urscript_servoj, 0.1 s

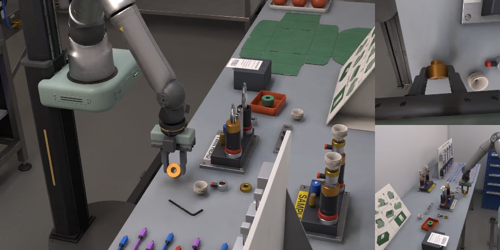R joints 57 45 23 107 -32 34 -105, 430 -321 42, 0 -3 -100, 100 4 0, 37. Torso joints 528. Base. Camera 940 -1644 999, -29 82 -50, 95 31 -4
servoj([0.9888, 0.7784, 0.3983, 1.8674, -0.5561, 0.5861, -1.8354])
rq_move(170)
set_torso([0.528])
set_base([0.000, 0.000, 0.0000])

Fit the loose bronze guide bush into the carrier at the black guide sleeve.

servoj([0.7682, 0.7131, 0.1883, 1.9657, -0.7476, 0.4272, -1.6248])
rq_move(193)
